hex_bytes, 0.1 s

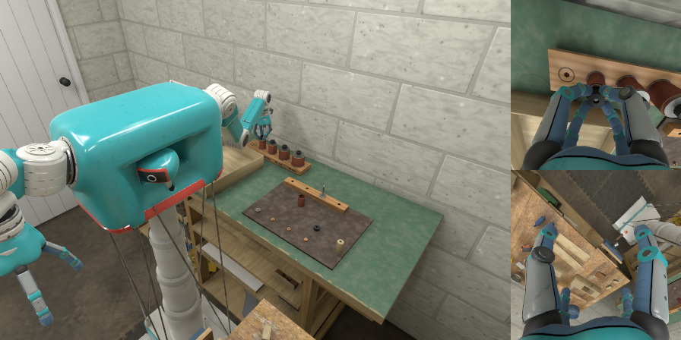R -369 447 302, -5 100 -7, 68 9 73, 126, tips 0 -73 123, 72 0 123, 0 72 123, -72 0 123. L 31 798 1446, 1 100 0, 97 -1 23, 22, tips 0 16 124, 16 0 123, 0 -19 123, -20 0 123. Base. Camera 901, -1 58 82, 100 1 0

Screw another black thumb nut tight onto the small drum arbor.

8008008008008008000008008008008008008008008008008008008007FF7FB806803800848E5C8007B07DC7C38007CB8008707D28678007CD800800800
